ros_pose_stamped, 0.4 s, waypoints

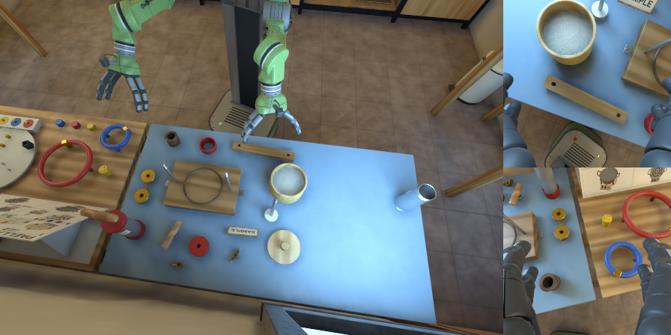R 656 -117 232, 70 7 -71, 10 -100 0, 126, tips 18 -74 147, 18 74 147, -18 74 147, -18 -74 147. L 541 376 191, 38 23 -90, 60 -79 5, 126, tips 18 90 136, 18 -89 137, -18 -89 137, -18 89 137. Base. Camera 964 502 909, -37 -17 -91, -42 91 0
right_pose: {position: {x: 0.6560, y: -0.1174, z: 0.2321}, orientation: {x: -0.923, y: -0.045, z: -0.381, w: 0.017}}
right_gripper: {position: 0.1261}
right_thumb: {thumb_x: 0.0184, thumb_y: -0.0739, thumb_z: 0.1467}
right_index: {index_x: 0.0184, index_y: 0.0737, index_z: 0.1467}
right_middle: {middle_x: -0.0184, middle_y: 0.0737, middle_z: 0.1467}
right_ring: {ring_x: -0.0184, ring_y: -0.0737, ring_z: 0.1467}
left_pose: {position: {x: 0.5412, y: 0.3761, z: 0.1911}, orientation: {x: -0.921, y: -0.317, z: -0.221, w: 0.048}}
left_gripper: {position: 0.1261}
left_thumb: {thumb_x: 0.0184, thumb_y: 0.0904, thumb_z: 0.1358}
left_index: {index_x: 0.0184, index_y: -0.0891, index_z: 0.1367}
left_middle: {middle_x: -0.0184, middle_y: -0.0891, middle_z: 0.1367}
left_ring: {ring_x: -0.0184, ring_y: 0.0891, ring_z: 0.1367}
base: {forward: 0.0000, left: 0.0000, turn_left: 0.000}

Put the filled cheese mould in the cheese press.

right_pose: {position: {x: 0.6558, y: -0.1172, z: 0.2322}, orientation: {x: -0.923, y: -0.045, z: -0.381, w: 0.017}}
right_thumb: {thumb_x: 0.0184, thumb_y: -0.0738, thumb_z: 0.1467}
right_index: {index_x: 0.0184, index_y: 0.0736, index_z: 0.1467}
right_middle: {middle_x: -0.0184, middle_y: 0.0736, middle_z: 0.1467}
right_ring: {ring_x: -0.0184, ring_y: -0.0736, ring_z: 0.1467}
left_pose: {position: {x: 0.5762, y: 0.4410, z: 0.1283}, orientation: {x: -0.892, y: -0.252, z: -0.364, w: 0.096}}
left_thumb: {thumb_x: 0.0184, thumb_y: 0.0890, thumb_z: 0.1375}
left_index: {index_x: 0.0184, index_y: -0.0888, index_z: 0.1372}
left_middle: {middle_x: -0.0184, middle_y: -0.0888, middle_z: 0.1372}
left_ring: {ring_x: -0.0184, ring_y: 0.0893, ring_z: 0.1372}
